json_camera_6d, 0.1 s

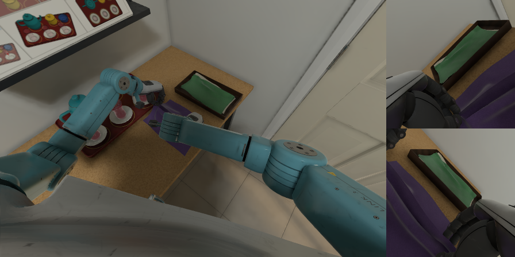R -2 16 656, 2 52 85, 55 -72 42, 23, tips 15 28 124, 21 66 126, 4 66 126. L -148 -109 709, 3 50 86, -63 68 -37, 0, tips 16 -42 122, 21 -56 124, 4 -59 124. Base. Head 15 58. Camera 608, 0 -53 -85
{"right": {"position": [-0.002, 0.016, 0.656], "rotation": [-0.833, -0.466, 0.298, 0.554, -0.716, 0.425], "gripper": 0.023, "thumb": [0.015, 0.028, 0.124], "index": [0.021, 0.066, 0.126], "middle": [0.004, 0.066, 0.126]}, "left": {"position": [-0.148, -0.109, 0.709], "rotation": [0.777, 0.534, -0.334, -0.629, 0.681, -0.375], "gripper": 0.000, "thumb": [0.016, -0.042, 0.122], "index": [0.021, -0.056, 0.124], "middle": [0.004, -0.059, 0.124]}, "base": [0.000, 0.000, 0.000], "head": [0.263, 1.013]}

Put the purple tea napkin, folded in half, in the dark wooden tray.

{"right": {"position": [-0.002, 0.016, 0.656], "rotation": [-0.833, -0.466, 0.298, 0.553, -0.716, 0.425], "gripper": 0.026, "thumb": [0.015, 0.026, 0.124], "index": [0.021, 0.068, 0.126], "middle": [0.004, 0.068, 0.126]}, "left": {"position": [-0.148, -0.109, 0.709], "rotation": [0.777, 0.534, -0.334, -0.629, 0.681, -0.375], "gripper": 0.001, "thumb": [0.016, -0.047, 0.119], "index": [0.020, -0.051, 0.122], "middle": [0.004, -0.057, 0.123]}, "base": [0.000, 0.000, 0.000], "head": [0.264, 1.013]}
